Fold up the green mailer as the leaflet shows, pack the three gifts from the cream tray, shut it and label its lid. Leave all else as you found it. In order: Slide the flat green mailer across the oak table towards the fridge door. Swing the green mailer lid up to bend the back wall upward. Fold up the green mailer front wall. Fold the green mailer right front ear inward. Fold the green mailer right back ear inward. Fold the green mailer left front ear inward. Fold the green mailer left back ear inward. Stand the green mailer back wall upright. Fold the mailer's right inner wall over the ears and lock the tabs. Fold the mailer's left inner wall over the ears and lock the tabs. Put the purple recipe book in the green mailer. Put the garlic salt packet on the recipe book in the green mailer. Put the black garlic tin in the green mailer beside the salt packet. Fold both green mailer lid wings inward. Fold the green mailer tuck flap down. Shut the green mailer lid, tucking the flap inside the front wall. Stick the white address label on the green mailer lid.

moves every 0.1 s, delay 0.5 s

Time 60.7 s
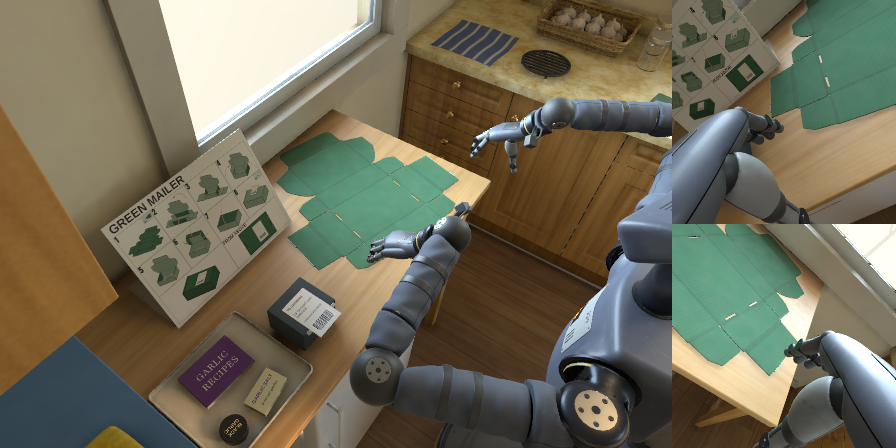C549 R603730502500600500418500558096t515488623i521606624m504606625r487607622l472604602e703681477 L533737422500600500582500442096t515512623i521394624m504394625r487393622l472396602e514702338

hold
R500498500 L500498500
R500493500e500493500 L500493500e500493500
R500486500e500486500 L500486500e500486500
R500480500e500480500 L500479500e500480500
R500475499e500478500 L500475499e500477500
R500473499e500476499 L500473500e500476500
R500478500e500479499 L500478500e500479500
R500483500e500483500 L501484500e500483500
R500483500e500483500 L500484500e500483500
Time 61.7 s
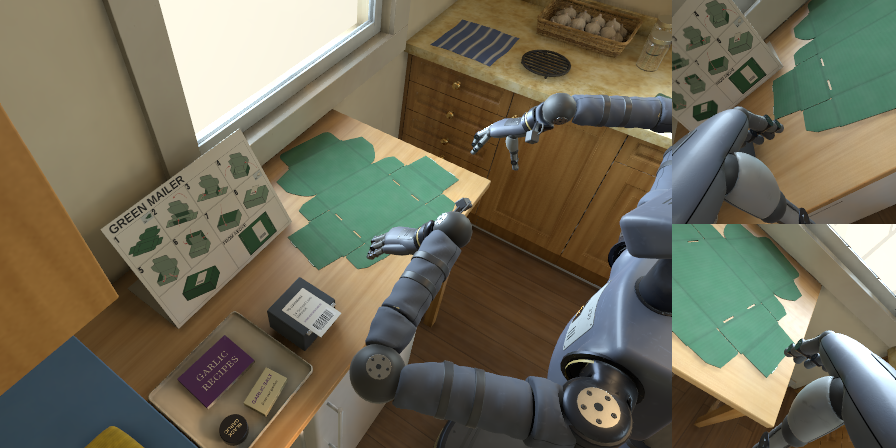C549 R603725503500600500418500558096t515488623i521606624m504606625r487607622l472604602e703676477 L533731422500600500582500442096t515512623i521394624m504394625r487393622l472396602e514697338

R500482500e500482500 L500482500e500483500
R500482500e500482500 L500482499e500483500
R500483500e500483500 L501483499e500483500
R500484500e500484500 L500483500e500483500
R500484500e500484500 L500484500e500484500
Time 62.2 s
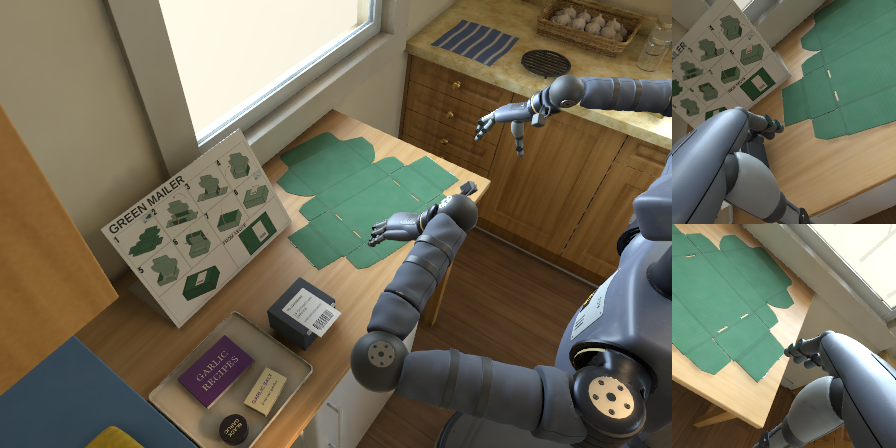C549 R603713502500600500418500558096t515488623i521606624m504606625r487607622l472604602e703665477 L533720422500600500582500442096t515512623i521394624m504394625r487393622l472396602e514686338

R500484500e500484500 L500485500e500484500
R500484499e500484500 L500485500e500484500
R500484499e500484500 L500483500e500484500
R500484500e500484500 L500483499e500484500
R500485500e500484501 L500485499e500485500
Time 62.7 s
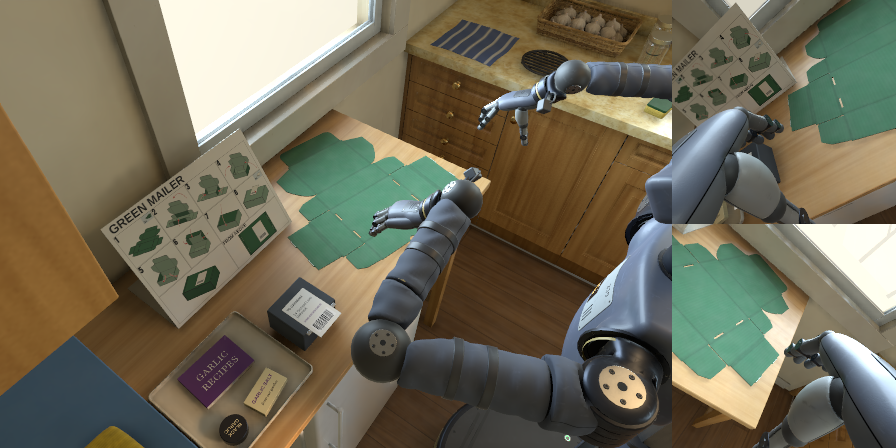C549 R603704503500600500418500558096t515488623i521606624m504606625r487607622l472604602e703656477 L533711422500600500582500442096t515512623i521394624m504394625r487393622l472396602e514677338

R500489500e501485501 L500489500e500486499
R500495500
hold
hold
R500499500
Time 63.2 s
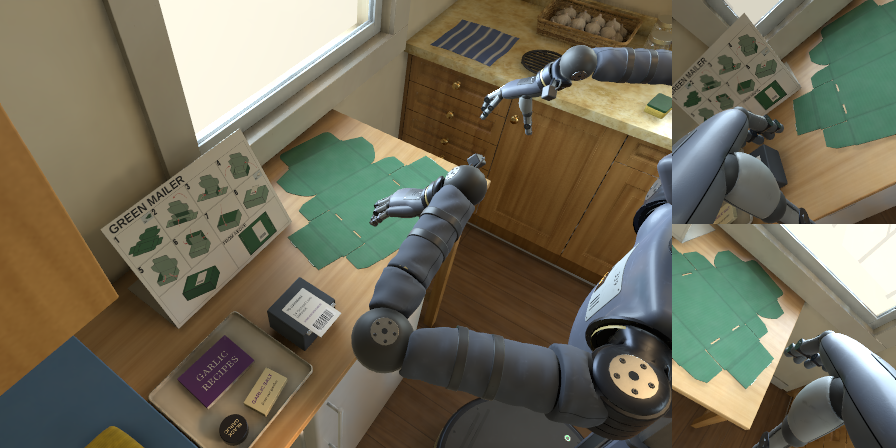C549 R603696503500600500418500558096t515488623i521606624m504606625r487607622l472604602e703647477 L533702422500600500582500442096t515512623i521394624m504394625r487393622l472396602e514668338

hold
hold
B500500495
B500500487
B500500478
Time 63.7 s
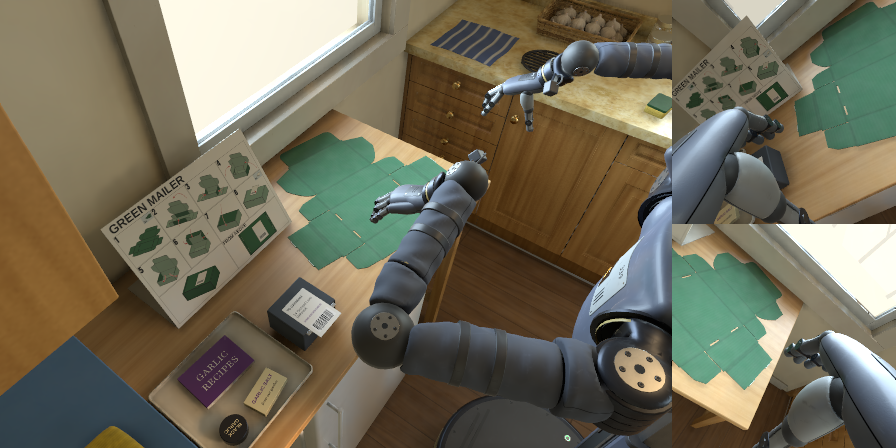C549 R603695503500600500418500558096t515488623i521606624m504606625r487607622l472604602e703645477 L533701422500600500582500442096t515512623i521394624m504394625r487393622l472396602e514667338

R502500501 B500500470
B500500462
B500500454
L501500501 B500500447
R501499500 B500500440
B500500434
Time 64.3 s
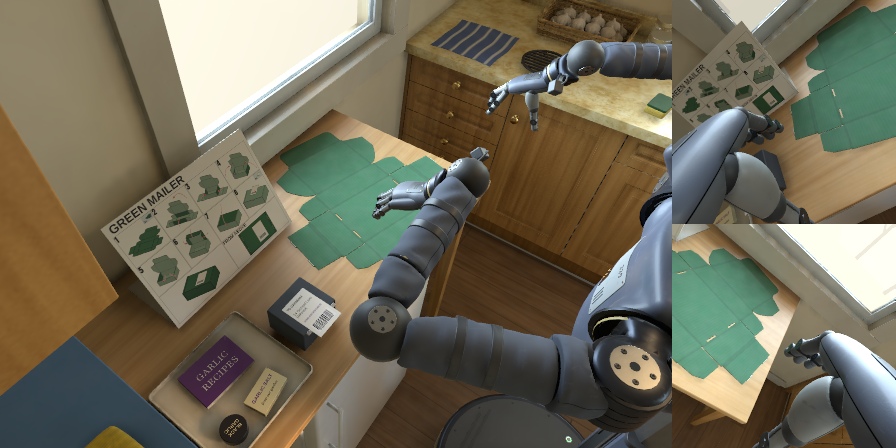C549 R610694504500600500421500561096t515488623i521606624m504606625r487607622l472604602e710645473 L536701426500600500579500439096t515512623i521394624m504394625r487393622l472396602e513666345

B500500430
R501500499 B500500426
B500500422
B500500418
L501499499 B500500416
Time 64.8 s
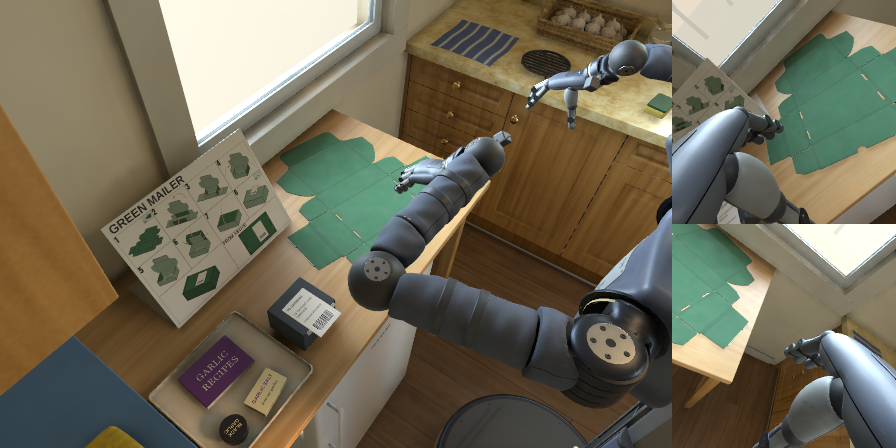C549 R639694507500600500434500575096t515488623i521606624m504606625r487607622l472604602e733646457 L552701445500600500566500425096t515512623i521394624m504394625r487393622l472396602e514667371

B500500416
B500500416
B500500416
B500500418
B500500421
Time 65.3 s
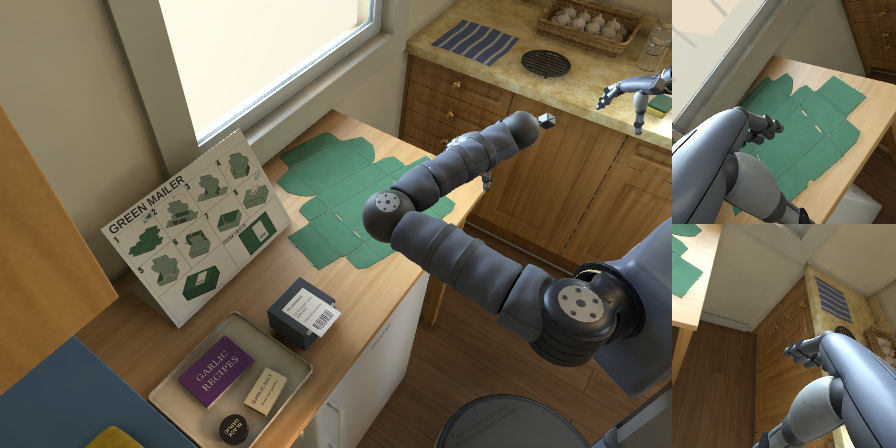C549 R683694501500600500458500591096t515488623i521606624m504606625r487607622l472604602e759646426 L581701467500600500542500409096t515512623i521394624m504394625r487393622l472396602e524667407

B500500424
B500500428
L499500500 B500500433
B500500439
B500500446
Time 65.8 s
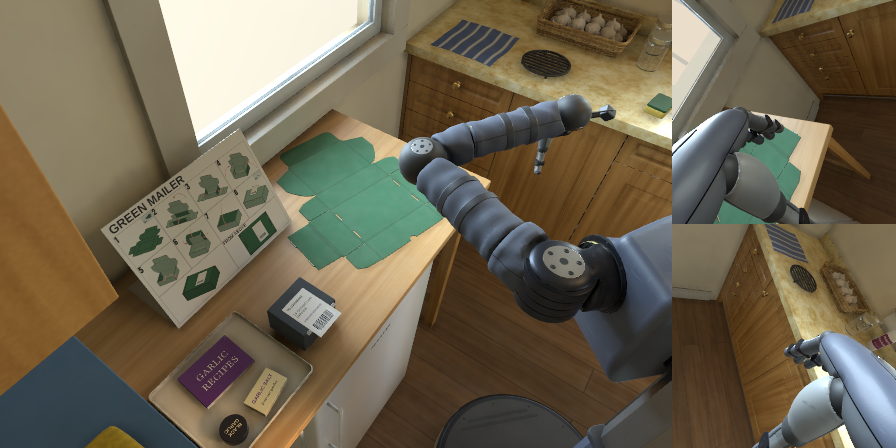C549 R726694482500600500488500599096t515488623i521606624m504606625r487607622l472604602e775646387 L619701479500600500512500401096t515512623i521394624m504394625r487393622l472396602e546666440

B500500453
B500500461
R499500501 B500500468
B500500477
L498500501 B500500485
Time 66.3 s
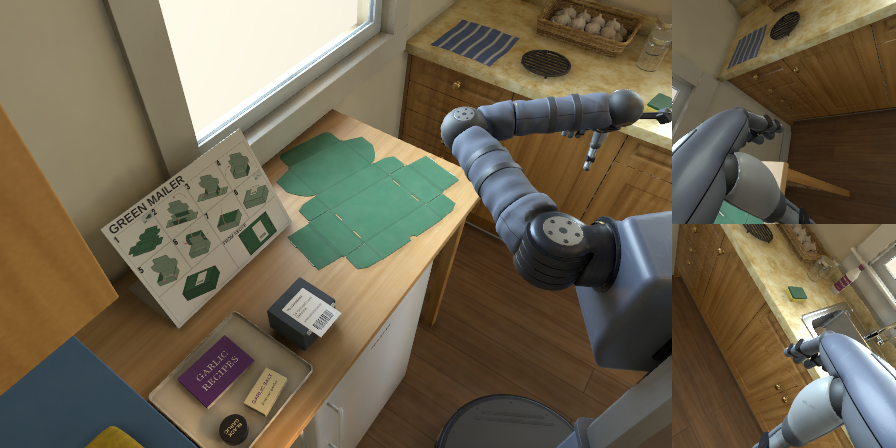C549 R755694457500600500513500599096t515488623i521606624m504606625r487607622l472604602e779646354 L651701481500600500487500401096t515512623i521394624m504394625r487393622l472396602e569666461

R498499501
R498499501 B506500499
B518500500
B533500500
B545500500
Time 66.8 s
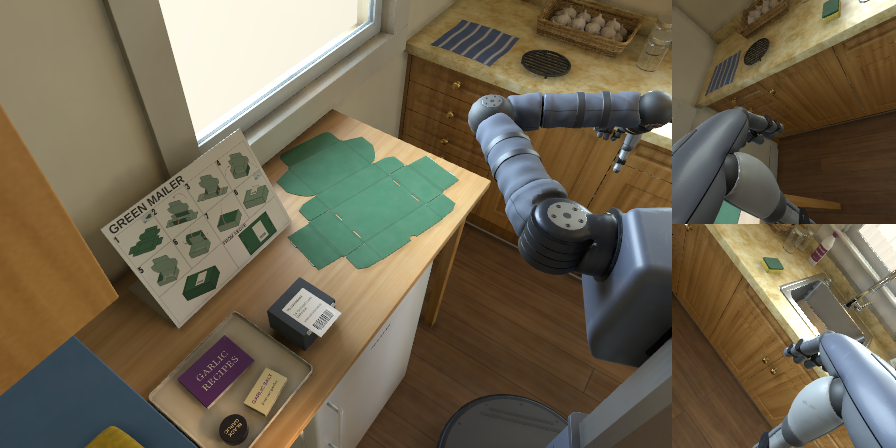C549 R766695442500600500525500597096t515488623i521606624m504606625r487607622l472604602e778646339 L666701479500600500475500403096t515512623i521394624m504394625r487393622l472396602e581667468

B555500500
L501502504 B560500500
B562500500
B561500500
B556500500
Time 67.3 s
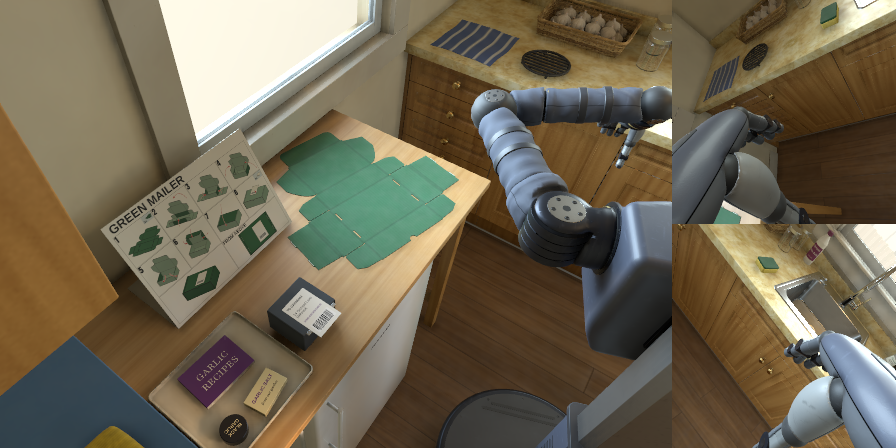C549 R769694449500600501526499597096t515488623i521606624m504606625r487607622l472604602e781646351 L668700487500600501475501403096t515512623i521394624m504394625r487393622l472396602e584667480

B547500500
B536500500
B523500500
B509500501
B501500505
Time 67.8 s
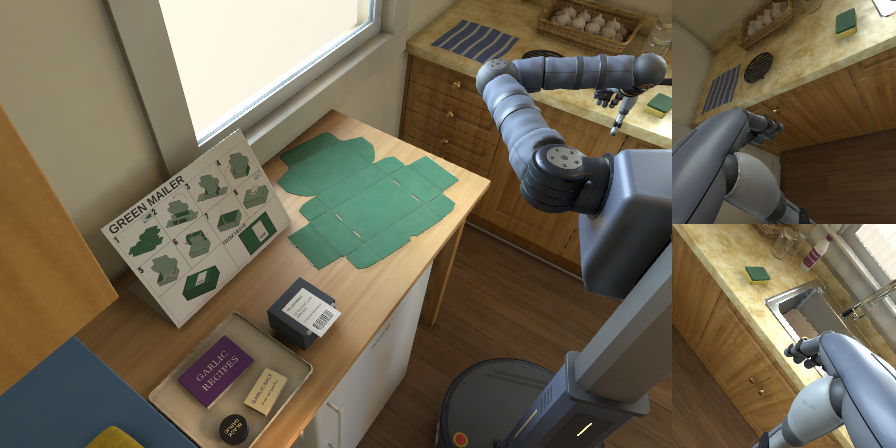C549 R777694482500600500526500597096t515488623i521606624m504606625r487607622l472604602e789645381 L677701519500600500475500403096t515512623i521394624m504394625r487393622l472396602e592667510

B499500512
B499500522
R499501504 L499501503 B500500531
B500500539
B500500546
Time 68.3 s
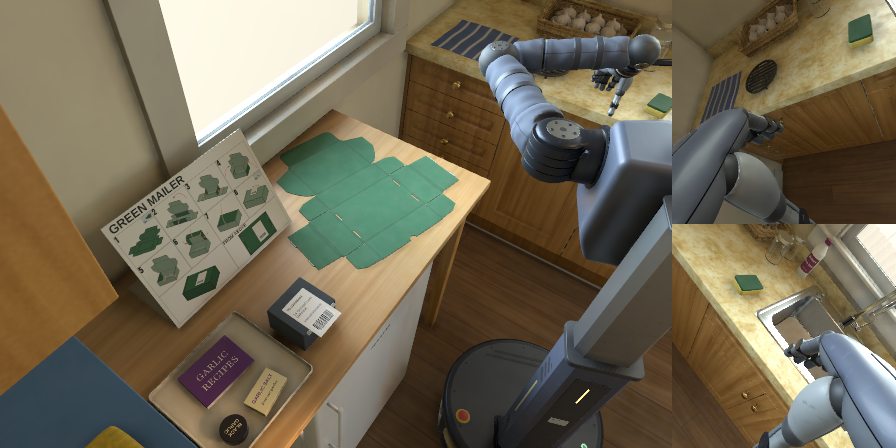C549 R781695496500600500525500597096t515488623i521606624m504606625r487607622l472604602e792645392 L681701533500600499475499403096t515512623i521394624m504394625r487393622l472396602e594667521

R499499499 L498499499 B500500553
L498499498 B500500560
B500500566
R499500501 B500500571
B500500575
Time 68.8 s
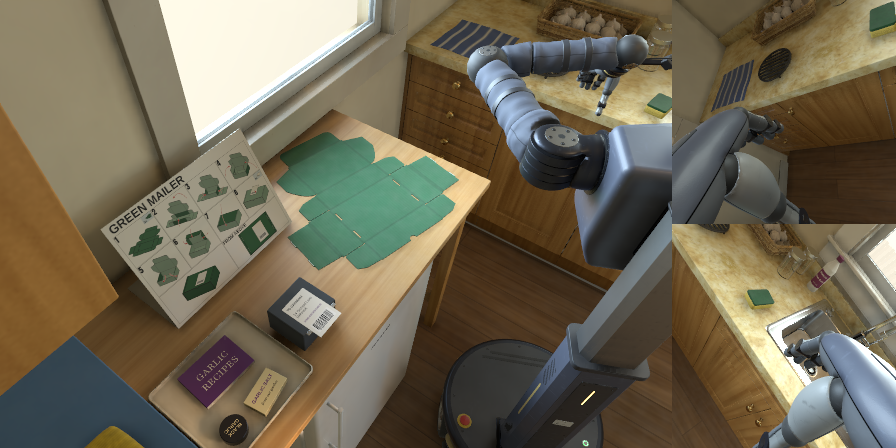C549 R771695508500600500515500599096t515488623i521606624m504606625r487607622l472604602e792645409 L667701534500600500485500401096t515512623i521394624m504394625r487393622l472396602e581667512

B500500578
R499499499 B500500581
B500500583
B500500585
L499500500 B500500585
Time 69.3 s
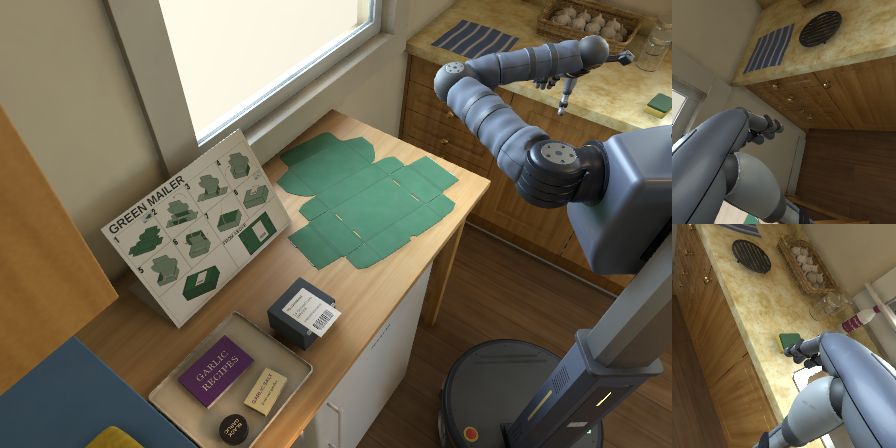C549 R744695532500600500491500600096t515488623i521606624m504606625r487607622l472604602e788645443 L637701533500600500509500400096t515512623i521394624m504394625r487393622l472396602e557667491

B500500584
B500500581
B500500579
B500500575
B500500571
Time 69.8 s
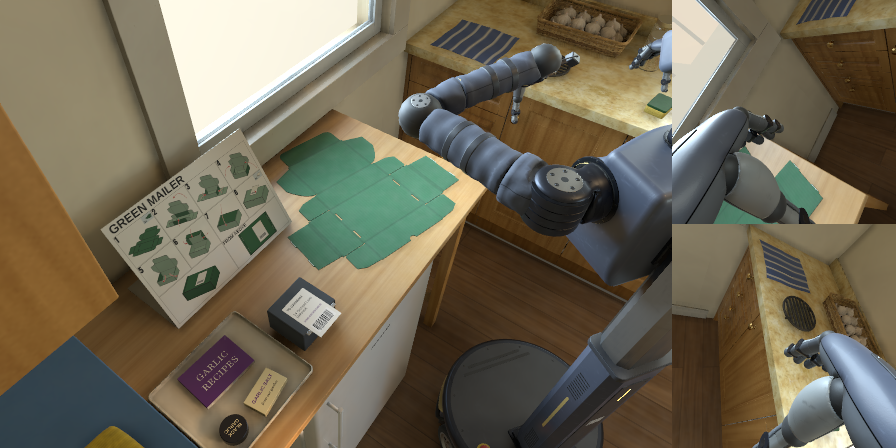C549 R702694553500600500462500592096t515488623i521606624m504606625r487607622l472604602e771645482 L599701522500600500538500408096t515512623i521394624m504394625r487393622l472396602e536667457

L501500500 B500500565
B500500560
B500500553
R501500500 B500500546
L501499500 B500500538
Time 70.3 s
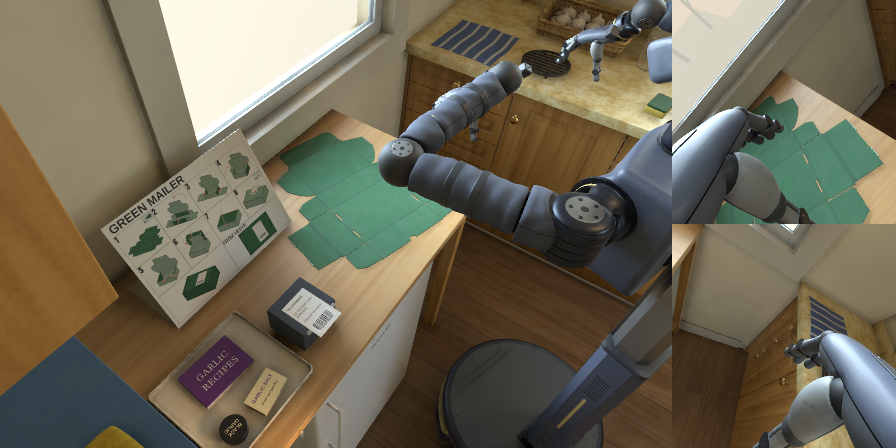C549 R657694560500600500437500577096t515488623i521606624m504606625r487607622l472604602e745645512 L569701500500600500563500423096t515512623i521394624m504394625r487393622l472396602e527667421

B500500530
B500500522
R502500500 L501500501 B500500514
hold
L501500501
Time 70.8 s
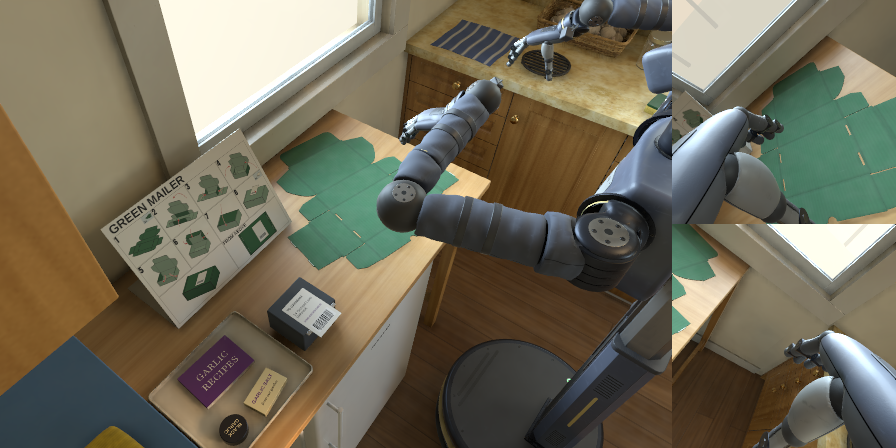C549 R627694557500600500422500563096t515488623i521606624m504606625r487607622l472604602e724645527 L552701481500600500578500437096t515512623i521394624m504394625r487393622l472396602e527667397

R501500501
hold
hold
hold
hold
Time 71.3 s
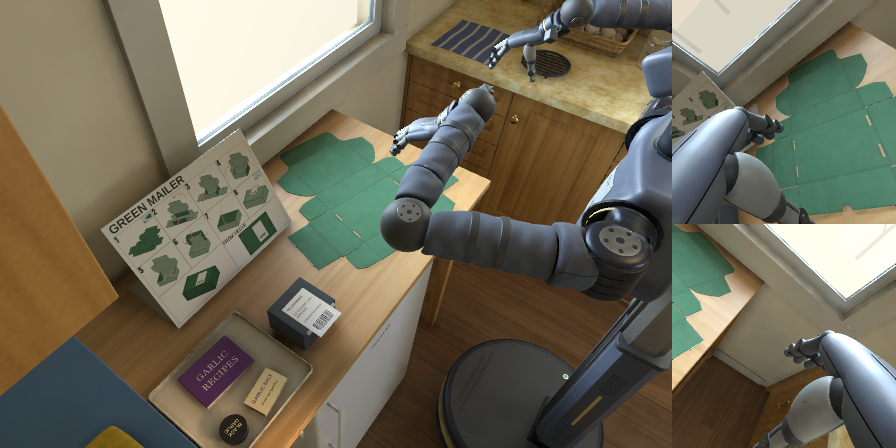C549 R618694555500600500419500558096t515488623i521606624m504606625r487607622l472604602e718645530 L548701475500600500581500442096t515512623i521394624m504394625r487393622l472396602e528667391

L499500500500501499500
L498501500500504498500e500509497
L495502500500507497500e499520493
L490504499500510496500e499527489
L484506497500512496500e500534485
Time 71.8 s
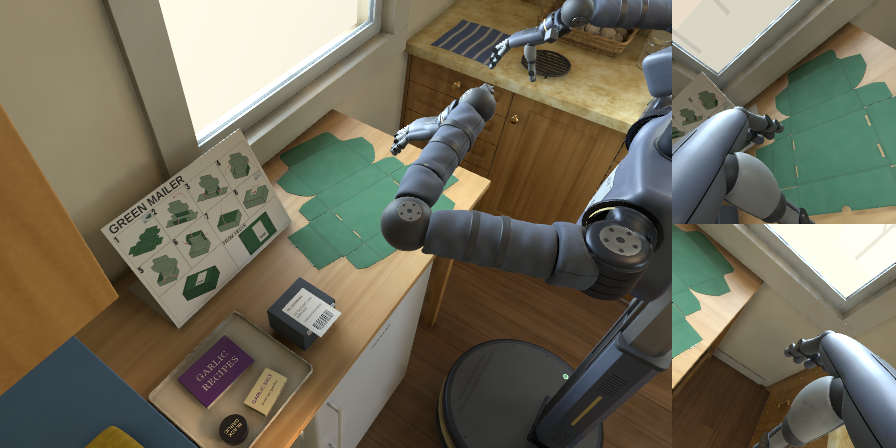C549 R619694556500600500419500558096t515488623i521606624m504606625r487607622l472604602e719646529 L548701475500600500581500442096t515512623i521394624m504394625r487393622l472396602e528667392

L477508494501513497500e502539481
L471511489502513498500e505543477
L465514484502513499500e508543474
L461516479502512501500e510540472
L460519475501510503500e512537472
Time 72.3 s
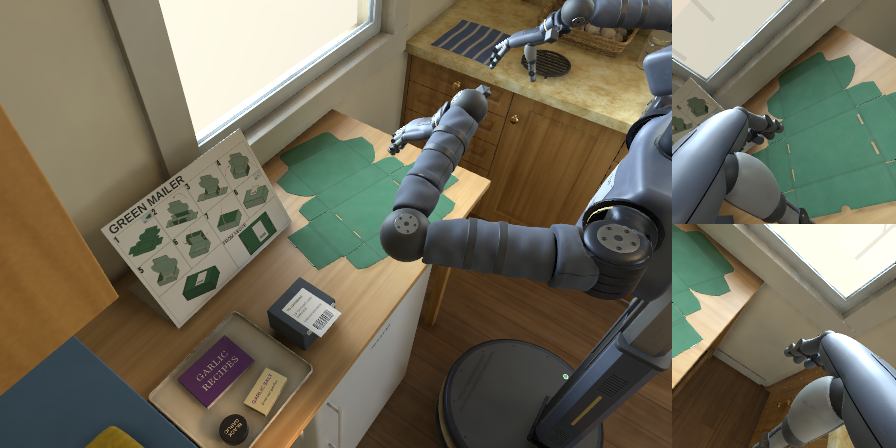C549 R619695556500600500419500558096t515488623i521606624m504606625r487607622l472604602e719646529 L545702475505600499574496432096t515512623i521394624m504394625r487393622l472396602e527677387

L461520472500508504500e513532473
L465519472500507504500e512525475
L472517475500505504500e510519479
L480512481499503504500e508513486
L489506489e505507493
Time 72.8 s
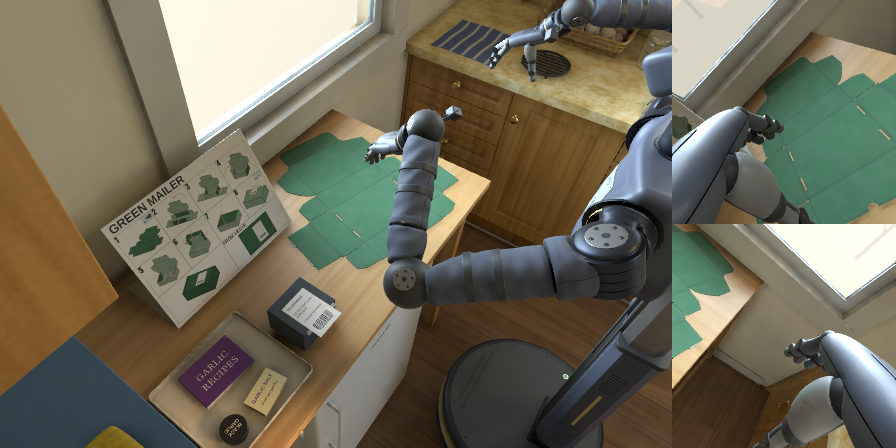C549 R619694556500600500419500558096t515488623i521606624m504606625r487607622l472604602e719646529 L528709468507600501556497417096t515512623i521394624m504394625r487393622l472396602e532699374

L496502496
hold
hold
hold
hold
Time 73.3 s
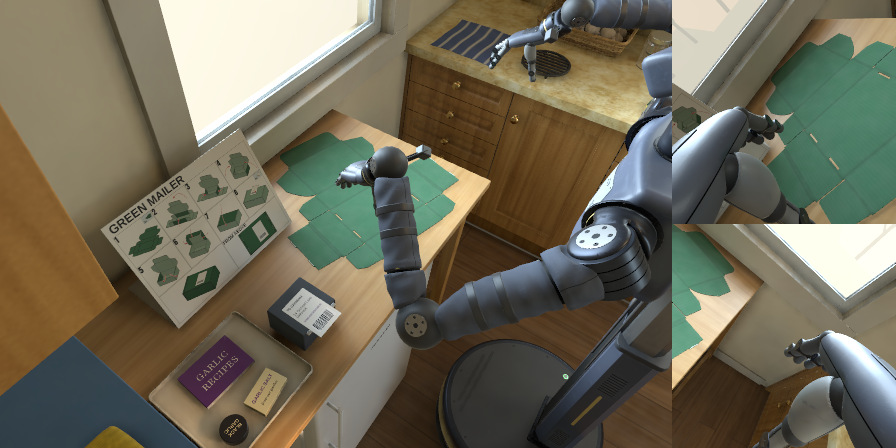C549 R619694556500600500419500558096t515488623i521606624m504606625r487607622l472604602e719645529 L512717455501600500548500412096t515512623i521394624m504394625r487393622l472396602e537708365

R500501500
R501503502e501509502
R502506505499501501500e502516503
R502509507e503523504
R500513507498500502500e502529505
R498518506498500502500e498538507
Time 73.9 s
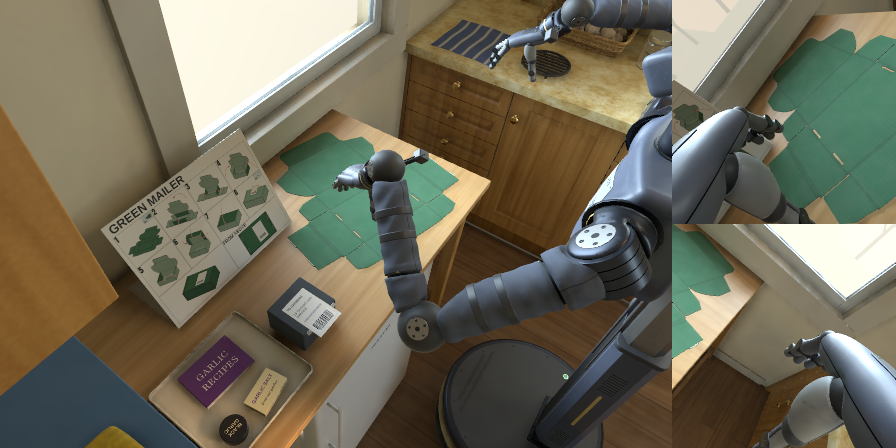C549 R619695556500600500419500558096t515488623i521606624m504606625r487607622l472604602e719646529 L512718455500600500548500412096t515512623i521394624m504394625r487393622l472396602e537708365

R494521505498499502500e494542509
R489523503497498501500e488546509
R483525499497496501500e483550508
R475526494498495501500e475550508
R469525489498494500500e469549507
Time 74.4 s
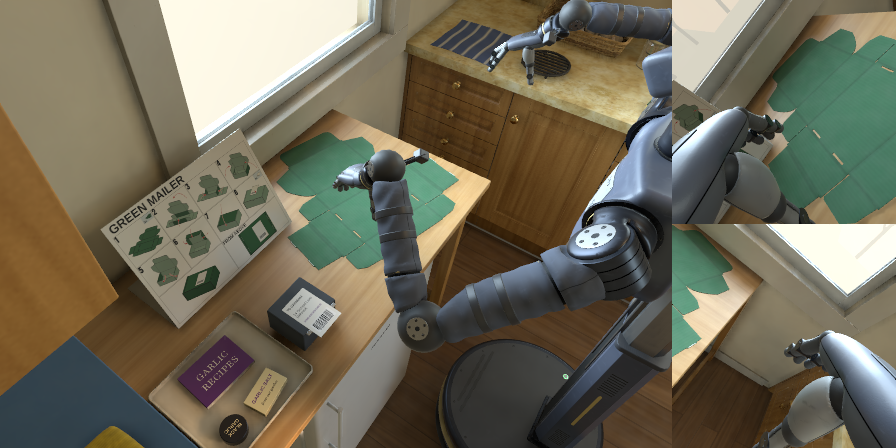C549 R619700559497600497419499559096t515488623i521606624m504606625r487607622l472604602e719659532 L512718455500600500548500412096t515512623i521394624m504394625r487393622l472396602e537708365

R463521484499492500500
R458518479500490500500
R455514475501489500500
R454508472501489499500
R456504471502489499500e450523499
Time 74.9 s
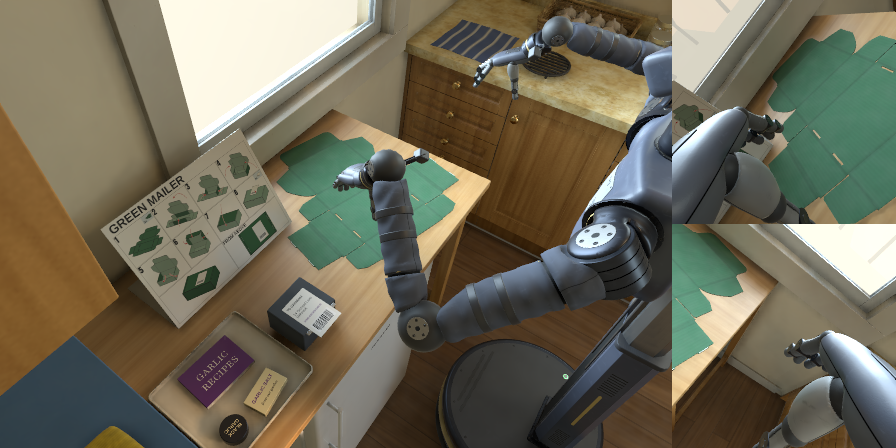C549 R608714557496600492415501553096t515488623i521606624m504606625r487607622l472604602e708685536 L512718455500600500548500412096t515512623i521394624m504394625r487393622l472396602e537708365

R459500471504489500500e453519497
R464497472504490500500e458513496
R469495475504492500500
R476495479503494500500
R483496484503495500500
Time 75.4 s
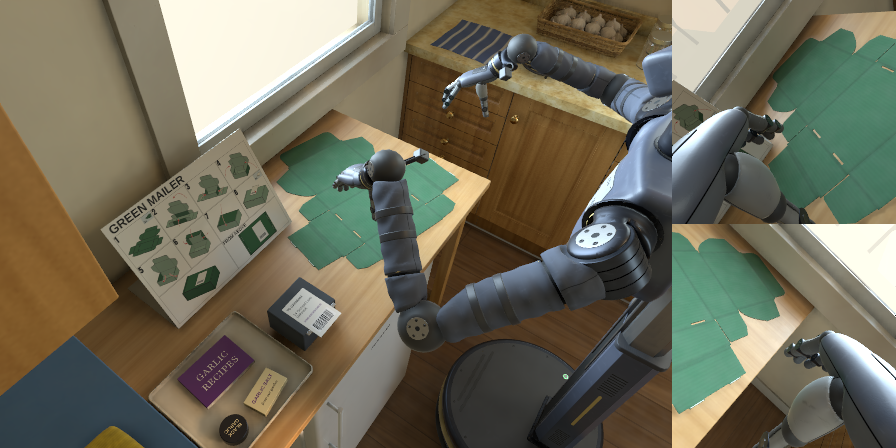C549 R585720544499600493406502535096t515488623i521606624m504606625r487607622l472604602e683702538 L512718455500600500548500412096t515512623i521394624m504394625r487393622l472396602e537708365

R490497490502497500500
hold
hold
hold
hold
